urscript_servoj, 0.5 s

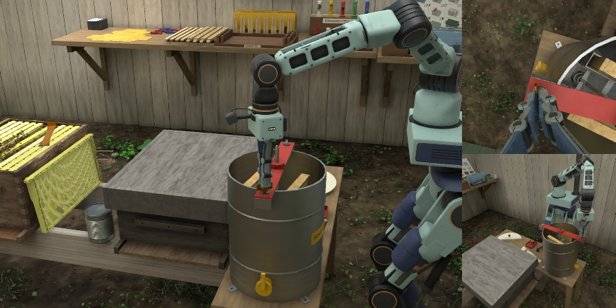R joints -70 55 -49 71 41 71 171, 466 428 406, 0 1 -100, 50 -86 -1, 3. Torso joints 373. Base. Camera 232 1605 1000, 24 -88 -40, -97 -25 -2
servoj([-1.2218, 0.9639, -0.8502, 1.2366, 0.7210, 1.2401, 2.9837])
rq_move(250)
set_torso([0.373])
set_base([0.000, 0.000, 0.0000])

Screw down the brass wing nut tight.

servoj([-1.2174, 0.9765, -0.8616, 1.2230, 0.7229, 1.2546, 3.0107])
rq_move(255)
